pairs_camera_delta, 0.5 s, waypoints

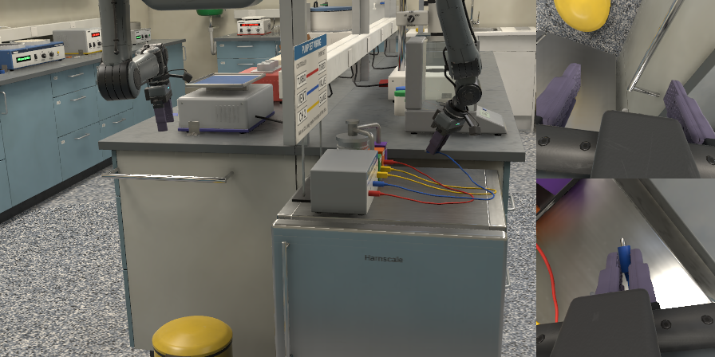R 487 -89 2092, -31 75 58, 70 -22 67, 12. L -316 -172 2197, 11 94 33, 6 -34 94, 94. Base. Camera 562, -3 -96 -27

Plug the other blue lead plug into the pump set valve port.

R: position x=-81 y=+7 z=+30 rotation rx=-1.3 ry=-26.6 rz=-7.0 grip=-12 | L: position x=+0 y=+0 z=+0 | base forward=+0 left=+0 turn_left=+0.0
